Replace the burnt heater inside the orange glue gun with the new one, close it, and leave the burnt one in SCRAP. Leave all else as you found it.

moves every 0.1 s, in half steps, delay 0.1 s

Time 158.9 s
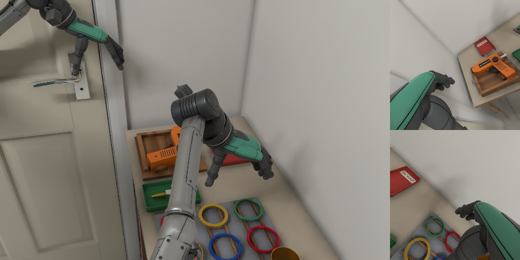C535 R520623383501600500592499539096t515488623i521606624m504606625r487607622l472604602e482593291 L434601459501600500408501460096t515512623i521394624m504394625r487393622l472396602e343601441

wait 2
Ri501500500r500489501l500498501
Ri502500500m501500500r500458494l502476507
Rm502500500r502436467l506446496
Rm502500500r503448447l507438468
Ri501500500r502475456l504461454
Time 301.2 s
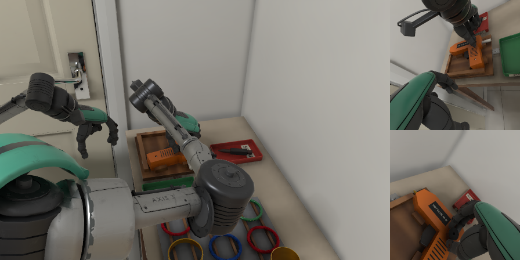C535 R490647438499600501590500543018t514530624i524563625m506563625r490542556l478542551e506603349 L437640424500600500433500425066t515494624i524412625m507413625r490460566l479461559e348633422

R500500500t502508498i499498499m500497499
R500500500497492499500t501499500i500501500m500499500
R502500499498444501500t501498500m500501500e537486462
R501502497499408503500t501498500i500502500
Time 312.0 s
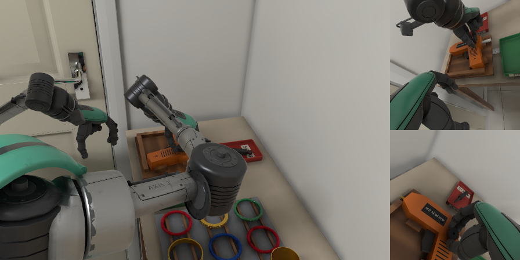C535 R490648438500600501597500522018t513530624i524564625m506563624r490543555l478542551e505599353 L437640425500600500433500425066t515494624i524412625m507413625r490460566l479461559e348633422

R500500500497532499500
hold
hold
R503500501498480501500t504510498m500497499e513488490
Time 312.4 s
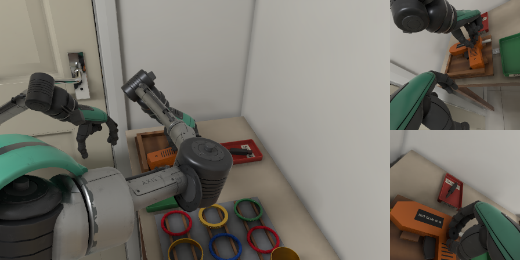C535 R490648438500600501600500502018t514531624i523565625m506563625r490543555l478542551e500601359 L437640424500600500433500425066t515494624i524412625m507413625r490460566l479461559e348633422

R501500502498452501500t502504499i500499500m500499499
R503500501498420501500t499500500i500501500m500501500
R503502501499398503500t499499500
R502502499499384503500t499498500i500502500m500502500e556480413
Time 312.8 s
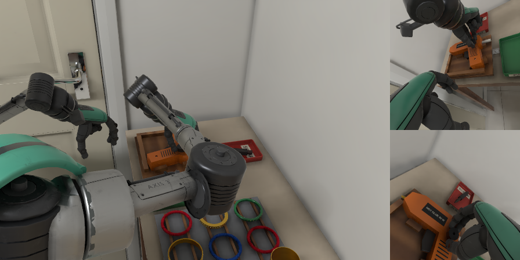C535 R490647438500600501588500548021t514528624i523565625m505564625r490543555l478542551e508598350 L437640424500600500433500425066t515494624i524412625m507413625r490460566l479461559e348633422

R501502497499382503500i500503500m500502500
R503502496499382503500t498497499i500504500m500504500
R503502496499382503500i500502500m500503500e526482439
R504502498499390503500e518476463
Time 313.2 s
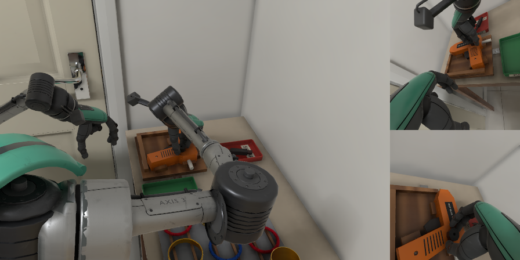C535 R490647438500600500535500594026t514526624i523568625m505567625r490543555l478542551e515595338 L437640424500600500433500425066t515494624i524412625m507413625r490460566l479461559e348633422

R502502499500400504500
R501502502500408504500
R501500502502408504500
R500500500502406504500t501500501i501501501m501500501r500497507l501498507
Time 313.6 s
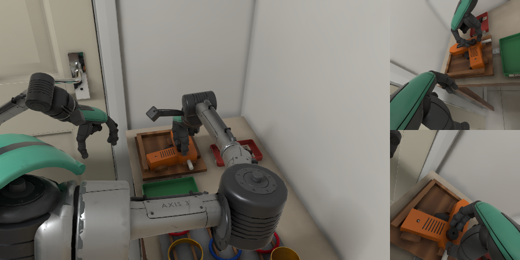C535 R491647438501600499468501595028t514525623i523569625m505568625r490543555l478542551e517592333 L437640425500600500433500425066t515494624i524412625m507413625r490460566l479461559e348633422

R500500500500400504500t501503501i501498501m501496501r500497511l501497508
R499498503500392504500i500497501e463512580
R499498503502402504500t501504500i500495500m500497500
R499498503501424502500t501507499i499497499m500498499r500500501
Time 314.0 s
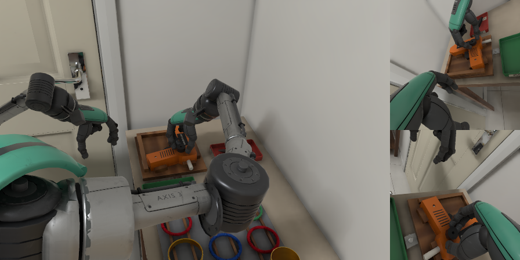C535 R491648438500600500414500552023t514527624i524567626m506564625r490540566l479539559e512596343 L437640424500600500433500425066t515494624i524412625m507413625r490460566l479461559e348633422

R500498500500472500500t502519494i499490497m500491496r500500497l500501498
R499498498499522498500t502520494i499490497m500491496l501500497
R501500497499570498500i499490497m500491497l501500497e536498436
R501500497499600498500t502516495m499492497r500500497l501501498
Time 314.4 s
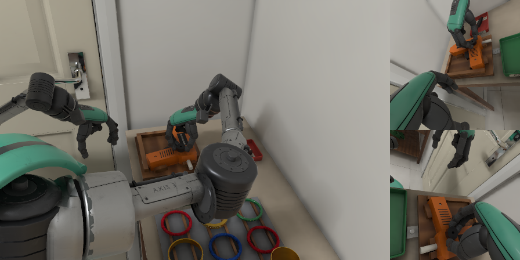C535 R491648438501600499414501551017t514531624i524565625m507562624r490540563l479539557e511596346 L437640425500600500433500425066t515494624i524412625m507413625r490460566l479461559e348633422

R501500497499606498500t502510497i499494498m499495498l501501498
R499500498501600497500i499495499m499496499r500500497l500500498e528474442
R497502499501594497500r500500497l500500498
R497502499502592499500m500496499l500500498e509488478
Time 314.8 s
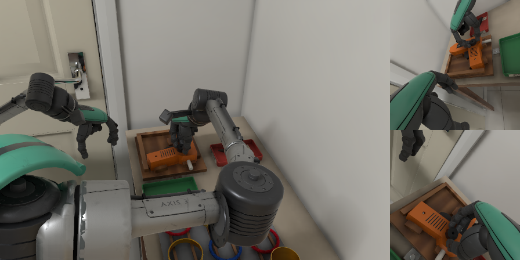C535 R491647438501600500467501594018t514530624i524564625m506562625r490540560l479540554e517592334 L437640424500600500433500425066t515494624i524412625m507413625r490460566l479461559e348633422

R497502499500592500500t502509498i499496499r500501497l500501498
R498502501499596498500t503508498m500497499l500501498
R498502501498604496500t503507498i499497499r500501498
R498502501498612496500t503506498m500498499r500501499l500501499
